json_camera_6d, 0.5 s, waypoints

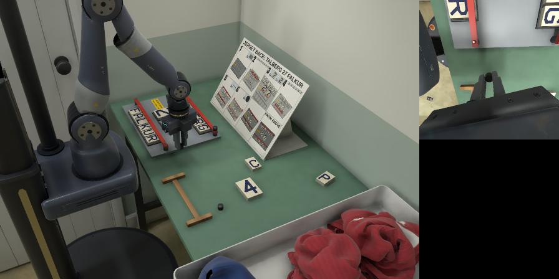R -97 14 1364, 0 79 61, 75 -40 52, 17. Base. Camera 925, 0 -79 -61
{"arm": {"position": [-0.097, 0.014, 1.364], "rotation": [-0.659, -0.456, 0.598, 0.752, -0.402, 0.522], "gripper": 0.017}, "base": [0.000, 0.000, 0.000]}

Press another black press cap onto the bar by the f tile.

{"arm": {"position": [-0.199, -0.093, 1.502], "rotation": [-0.658, -0.466, 0.591, 0.753, -0.404, 0.520], "gripper": 0.009}, "base": [0.000, 0.000, 0.000]}
